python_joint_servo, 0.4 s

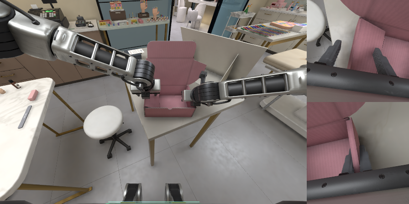R joints 95 45 -121 116 -144 59 -86, 502 -182 33, 63 0 -78, 1 -100 0, 9. L joints 106 15 -119 105 -114 64 -80, 483 31 80, 50 1 -87, 2 -100 0, 70. Torso joints 414. Base. Head 0 49. Camera 117 0 435, 66 0 -75, 0 -100 0
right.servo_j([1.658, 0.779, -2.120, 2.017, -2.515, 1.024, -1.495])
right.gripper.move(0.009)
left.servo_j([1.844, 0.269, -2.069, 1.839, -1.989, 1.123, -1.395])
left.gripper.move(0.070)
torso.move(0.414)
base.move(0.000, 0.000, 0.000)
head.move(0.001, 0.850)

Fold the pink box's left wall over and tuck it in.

right.servo_j([1.640, 0.782, -2.124, 2.020, -2.563, 1.015, -1.475])
right.gripper.move(0.000)
left.servo_j([1.770, 0.222, -2.187, 1.851, -2.305, 1.140, -1.176])
